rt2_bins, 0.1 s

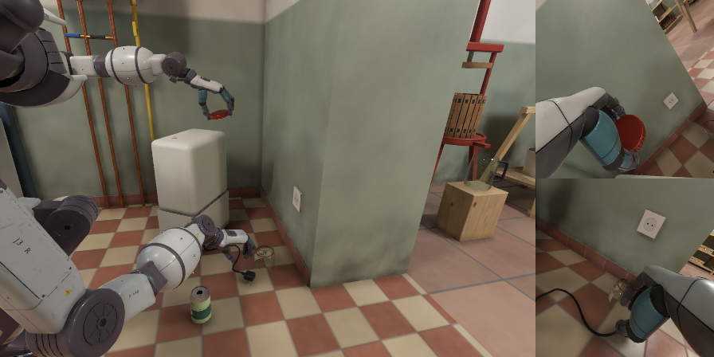R 684 271 111, 16 21 -96, 96 19 20, 30, tips 22 33 153, 30 83 154, 6 83 154. L 646 574 626, 27 12 -96, -95 19 -25, 67, tips 23 -14 153, 31 -104 155, 5 -98 154. Camera 558 -639 799, 23 90 -36, 97 -24 3

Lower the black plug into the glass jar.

0 127 129 127 129 129 126 193 128 129 128 128 128 128 128 127 128 128 128 128 128 128 128 142 128 128 128 128 128 128 128 128 128
